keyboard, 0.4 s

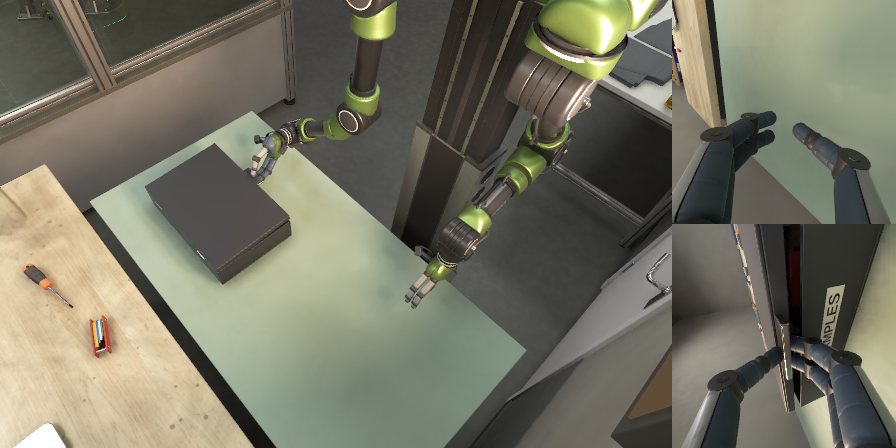R -230 1120 931, -50 33 -80, 24 94 23, 3, tips 0 -8 144, 12 11 146, -12 12 147. L 247 1107 495, -50 74 -45, 55 67 50, 18, tips 0 18 146, 12 -17 147, -12 -17 146. Base. Camera 2084, 2 83 55, 100 -3 0

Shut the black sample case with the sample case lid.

R> d1 f10 k1 j1 x3 L> d1
